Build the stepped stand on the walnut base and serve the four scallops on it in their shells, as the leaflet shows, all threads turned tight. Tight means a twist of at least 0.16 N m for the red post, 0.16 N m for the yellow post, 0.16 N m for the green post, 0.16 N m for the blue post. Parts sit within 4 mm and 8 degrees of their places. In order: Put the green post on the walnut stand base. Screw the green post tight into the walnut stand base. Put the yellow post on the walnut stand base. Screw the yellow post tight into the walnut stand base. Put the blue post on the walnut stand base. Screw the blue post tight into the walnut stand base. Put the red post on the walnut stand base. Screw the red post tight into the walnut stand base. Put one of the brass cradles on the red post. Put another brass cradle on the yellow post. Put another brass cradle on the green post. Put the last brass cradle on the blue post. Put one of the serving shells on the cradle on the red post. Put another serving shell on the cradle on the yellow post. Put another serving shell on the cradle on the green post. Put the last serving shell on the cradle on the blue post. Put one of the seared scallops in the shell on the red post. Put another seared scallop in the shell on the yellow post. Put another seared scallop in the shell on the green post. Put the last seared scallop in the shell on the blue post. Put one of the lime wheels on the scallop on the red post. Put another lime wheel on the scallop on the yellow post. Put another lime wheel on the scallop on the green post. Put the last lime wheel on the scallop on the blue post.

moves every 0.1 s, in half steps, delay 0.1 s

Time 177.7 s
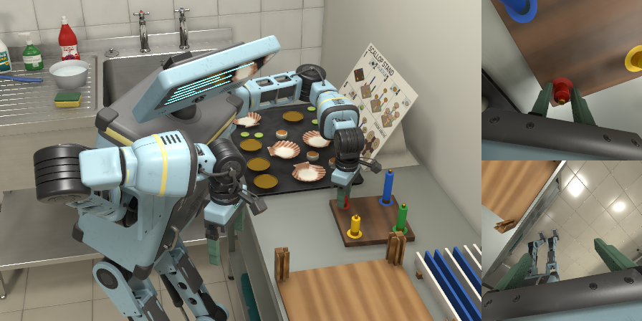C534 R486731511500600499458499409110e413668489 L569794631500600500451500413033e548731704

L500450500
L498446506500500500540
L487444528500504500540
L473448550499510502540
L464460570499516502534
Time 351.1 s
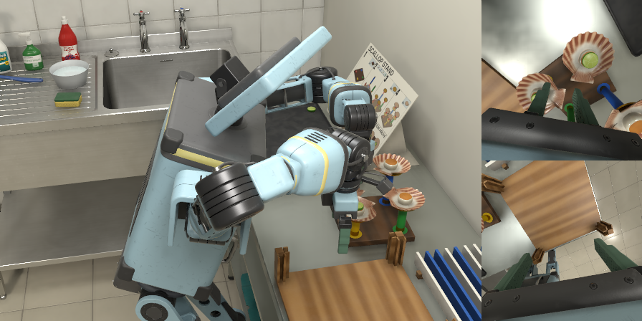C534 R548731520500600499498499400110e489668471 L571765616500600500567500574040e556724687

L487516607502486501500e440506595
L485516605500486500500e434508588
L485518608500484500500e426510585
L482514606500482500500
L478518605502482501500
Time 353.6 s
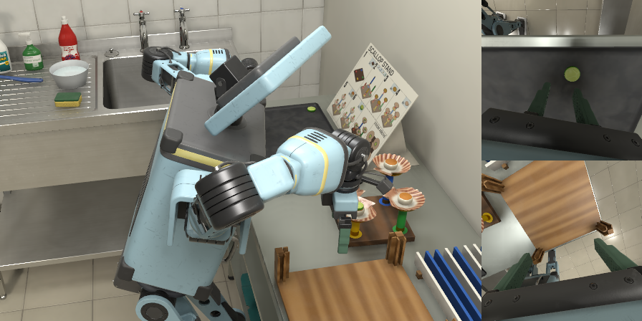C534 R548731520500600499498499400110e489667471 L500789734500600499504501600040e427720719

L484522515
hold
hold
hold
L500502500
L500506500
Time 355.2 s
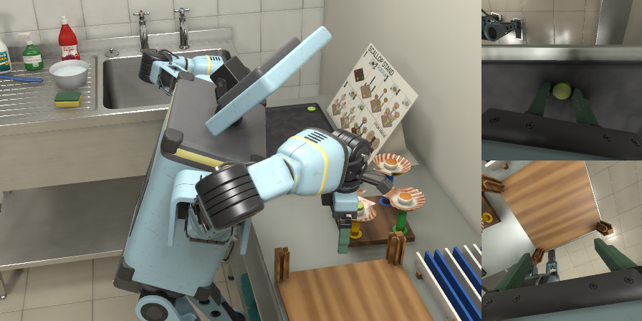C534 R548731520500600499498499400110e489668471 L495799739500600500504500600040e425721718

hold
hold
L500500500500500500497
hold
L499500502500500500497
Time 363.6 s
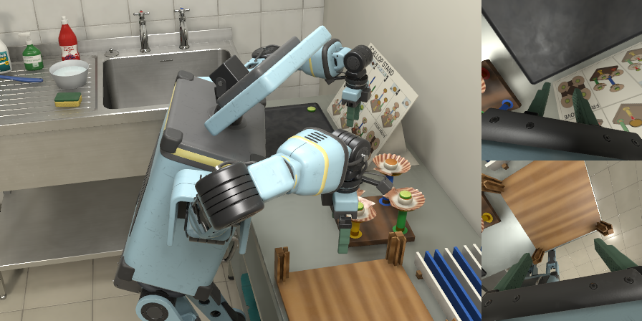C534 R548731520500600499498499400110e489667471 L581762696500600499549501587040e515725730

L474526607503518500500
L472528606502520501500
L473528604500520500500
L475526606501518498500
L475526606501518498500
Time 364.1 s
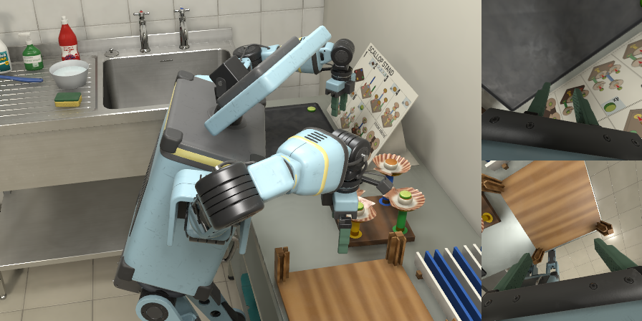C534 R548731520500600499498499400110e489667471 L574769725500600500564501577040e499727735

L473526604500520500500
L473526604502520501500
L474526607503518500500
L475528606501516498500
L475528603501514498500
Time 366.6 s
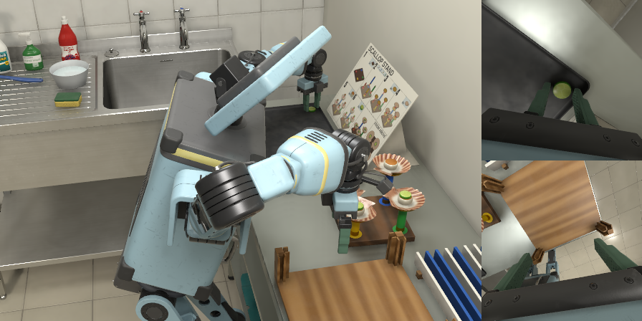C534 R548731520500600499498499400110e489667471 L558798784500600500583500556040e501732734

L500502500500500500497
hold
L500500500500500500497
hold
L500500500500500500497
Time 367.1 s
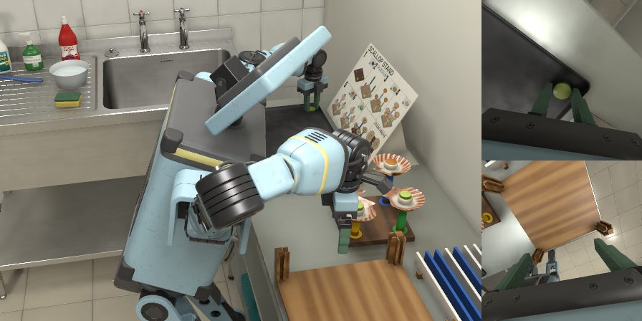C534 R548731520500600499498499400110e489667471 L559799784500600500583500556033e501732734

L500500500
L500500500500500500497
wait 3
L501480498
L503458492
L510448465
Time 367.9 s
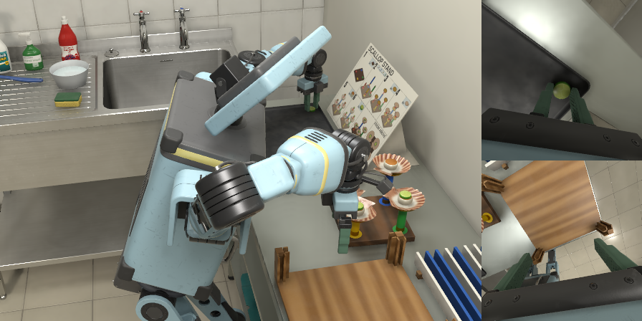C534 R548731520500600499498499400110e489667471 L558798784500600500583500556030e501731735

L518450434
L525456412
L527466401498500499500
L528470397
L529472395
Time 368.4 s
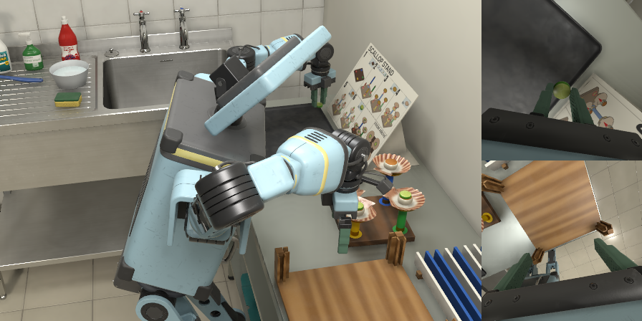C534 R548731520500600499498499400110e489667471 L564785766500600501583499556030e493728736

L531474396
L529474395
L531472394
L531472396
L529472395e540494492
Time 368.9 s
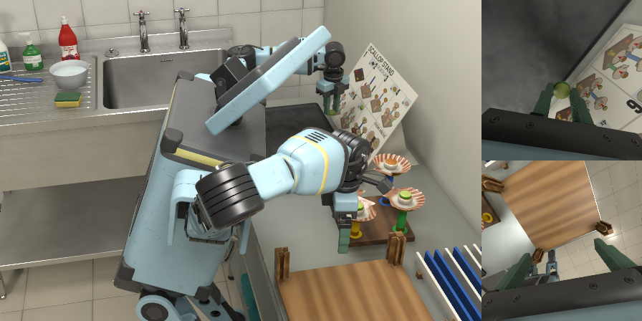C534 R548731520500600499498499400110e489667471 L571778741501600501583499556030e495728736

L528472397e545490489
L528472397
L528474397
L529474395
L531472396499500502500
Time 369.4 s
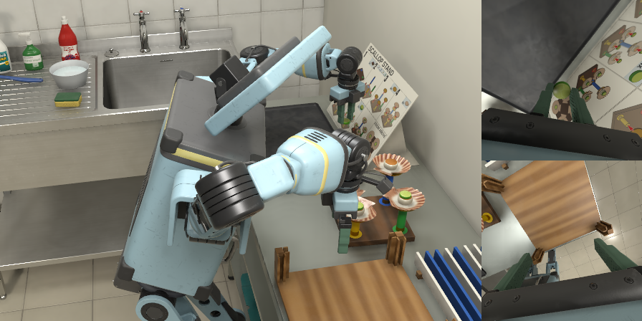C534 R548731520500600499498499400110e489667471 L580769709501600501583499556030e508726732

L530472398e569488466
L528472397e566484464
L529472395
L528472397
L529470395
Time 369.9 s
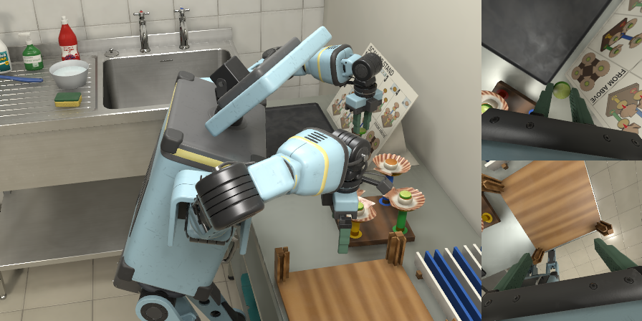C534 R548732520500600499498499400110e489668471 L588762681500600500583500556030e526724723

L528474397
L528474397e563478434
L530472398
L530476398
L527486401
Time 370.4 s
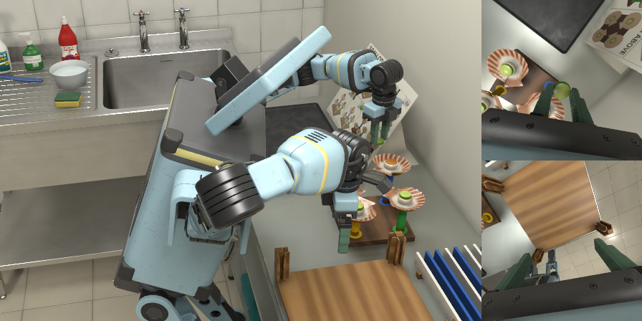C534 R548731520500600499498499400110e489667471 L596754653500600500583500556030e544719705

L522500422
L516514447
L508514476
L502504494
hold
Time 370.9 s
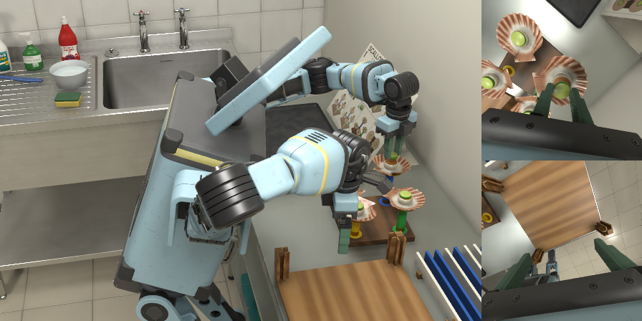C534 R548732520500600499498499400110e489667471 L601754635500600500583500556030e553718691

hold
L500512500
L501522498
L501522498
L502516501
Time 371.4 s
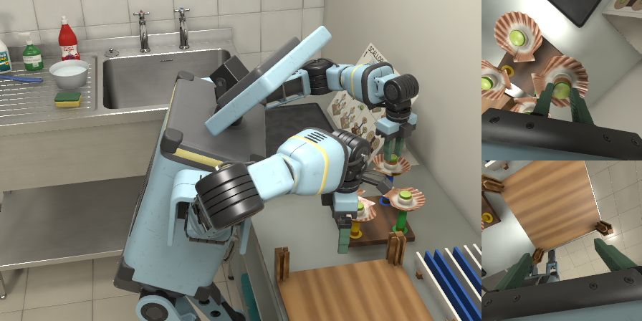C534 R548731520500600499498499400110e489668471 L601757634500600500583500556030e553720691

hold
L500502500500500500510
hold
hold
hold
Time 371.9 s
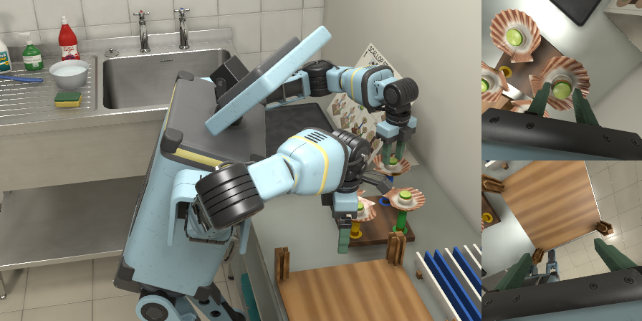C534 R548731520500600499498499400110e489668471 L602759634500600500583500556040e553721691

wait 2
L500484500
L496466499500500500540e500476497
L480450490500500500540e496462499
L461444482500500500540e492452501
L444440474500500500540e486442505
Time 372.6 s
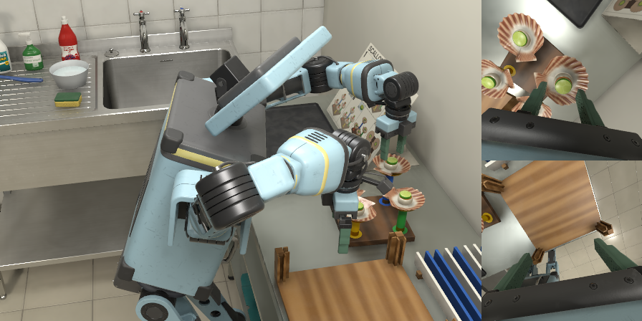C534 R548731520500600499498499400110e489668471 L600753634500600500583500556059e553716691

L436446473500500500536e482442507
L430446471e486454502
L428446467499500502500e484448498
L429454468e486450495
L435456470e487458491
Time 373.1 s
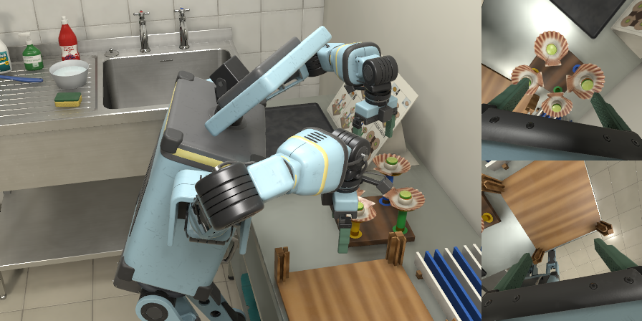C534 R548731520500600499498499400110e489668471 L582737626501600500583500556109e549702692

L446464476
L460474483
L479484492
hold
L501500498
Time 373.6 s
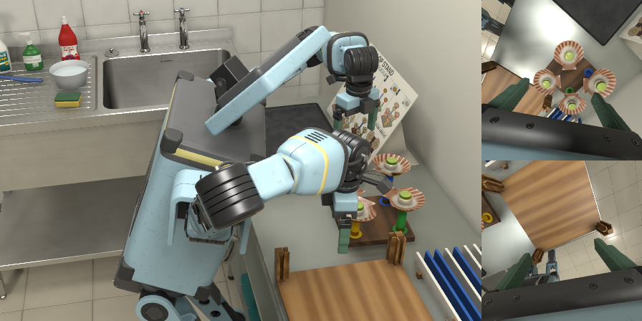C534 R548731520500600499498499400110e489667471 L570729620501600500583500556109e547694690

hold
L500500500
hold
hold
hold
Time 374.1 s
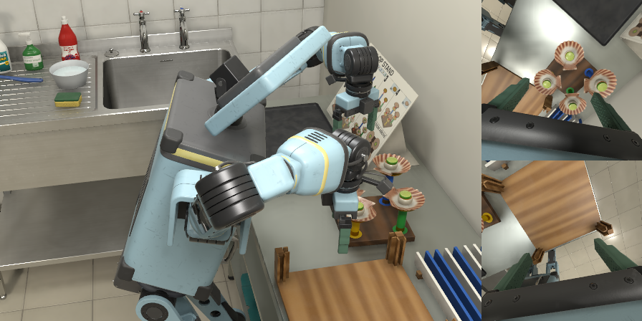C534 R548731520500600499498499400110e489667471 L570729620500600500583500556109e547694690

hold
hold
hold
hold
hold
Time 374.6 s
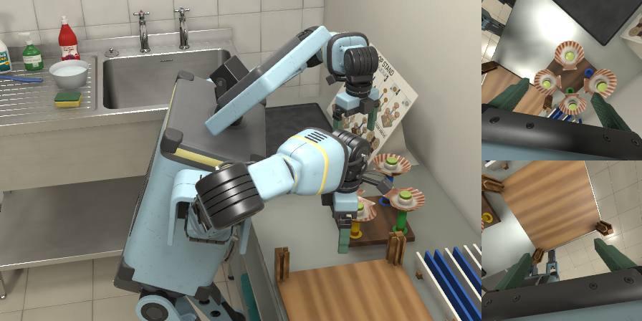C534 R548731520500600499498499400110e489667471 L570729620500600500583500556109e547694690

done
